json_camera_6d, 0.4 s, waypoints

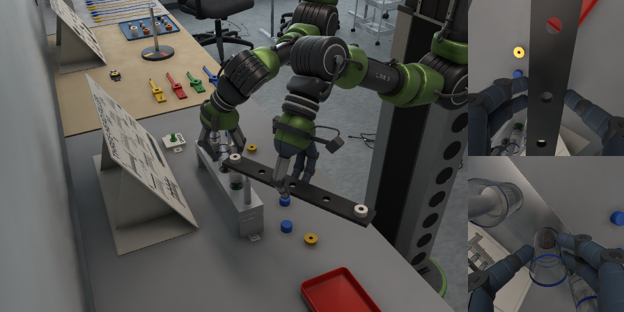R -25 1 1053, 7 81 58, 97 7 -22, 25, tips 0 -22 145, 12 20 147, -12 20 147. L 111 52 810, 5 80 59, -61 50 -62, 35, tips 0 27 145, 12 -25 146, -12 -25 146. Base. Camera 1549, -5 -80 -59
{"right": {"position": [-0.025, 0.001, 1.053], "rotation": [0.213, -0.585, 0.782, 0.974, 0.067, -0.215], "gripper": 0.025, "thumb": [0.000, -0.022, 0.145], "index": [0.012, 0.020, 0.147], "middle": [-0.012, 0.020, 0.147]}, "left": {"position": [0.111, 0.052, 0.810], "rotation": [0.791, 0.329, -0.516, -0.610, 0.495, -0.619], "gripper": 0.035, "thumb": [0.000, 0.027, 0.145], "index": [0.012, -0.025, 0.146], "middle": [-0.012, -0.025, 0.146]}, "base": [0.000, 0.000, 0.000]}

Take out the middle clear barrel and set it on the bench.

{"right": {"position": [-0.027, -0.021, 1.036], "rotation": [0.214, -0.585, 0.782, 0.974, 0.067, -0.215], "gripper": 0.010, "thumb": [0.000, -0.018, 0.144], "index": [0.012, 0.015, 0.146], "middle": [-0.012, 0.017, 0.146]}, "left": {"position": [0.111, 0.051, 0.809], "rotation": [0.791, 0.330, -0.516, -0.610, 0.495, -0.619], "gripper": 0.020, "thumb": [0.000, 0.015, 0.141], "index": [0.012, -0.016, 0.144], "middle": [-0.012, -0.015, 0.144]}, "base": [0.000, 0.000, 0.001]}
